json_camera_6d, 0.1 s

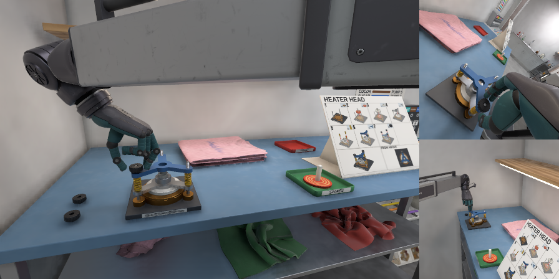R -165 54 440, -2 96 27, 95 -6 30, 34, tips 15 21 122, 24 69 123, 7 71 123, -9 32 78, -18 32 70. Base. Camera 291, 2 -96 -26
{"arm": {"position": [-0.165, 0.054, 0.440], "rotation": [-0.306, -0.260, 0.916, 0.952, -0.062, 0.300], "gripper": 0.034, "thumb": [0.015, 0.021, 0.122], "index": [0.024, 0.069, 0.123], "middle": [0.007, 0.071, 0.123], "ring": [-0.009, 0.032, 0.078], "little": [-0.018, 0.032, 0.070]}, "base": [0.000, 0.000, 0.000]}

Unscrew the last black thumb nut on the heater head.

{"arm": {"position": [-0.165, 0.057, 0.442], "rotation": [-0.300, -0.255, 0.919, 0.954, -0.056, 0.295], "gripper": 0.025, "thumb": [0.015, 0.024, 0.122], "index": [0.024, 0.062, 0.123], "middle": [0.007, 0.065, 0.123], "ring": [-0.009, 0.031, 0.078], "little": [-0.018, 0.032, 0.071]}, "base": [0.000, 0.000, 0.000]}
